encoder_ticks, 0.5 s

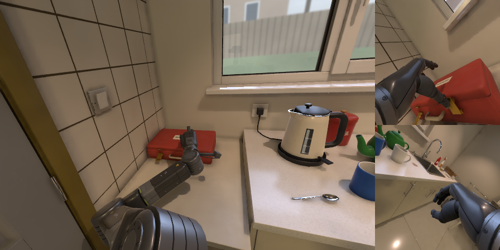R joints 94 40 -82 131 33 -89 83, 484 -80 1023, 42 5 -91, 90 10 43, 20, tips 15 29 124, 23 64 125, 6 65 125, -10 40 66, -21 39 60. L joints -38 40 55 117 -24 -66 74, 209 758 968, 13 78 -61, -10 -60 -79, 96, tips 15 12 122, 23 -104 125, 6 -106 125, -10 -40 66, -22 -39 59. Torso joints 244. Base. Head 76 23. Camera 57 92 1367, 19 89 -41, 97 -24 -8
3122,2501,1116,3541,2424,1040,2989,20,15,29,124,23,64,125,6,65,125,-10,40,66,-21,39,60,1614,2506,2677,3381,1779,1300,2886,96,15,12,122,23,-104,125,6,-106,125,-10,-40,66,-22,-39,59,244,0,0,2048,2915,2309

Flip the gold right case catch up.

3122,2500,1116,3540,2424,1039,2989,20,15,29,124,23,64,125,6,64,125,-10,40,66,-21,40,60,1620,2512,2675,3368,1780,1304,2887,95,16,10,123,23,-105,125,6,-106,125,-10,-40,66,-21,-39,59,244,0,0,2048,2915,2309
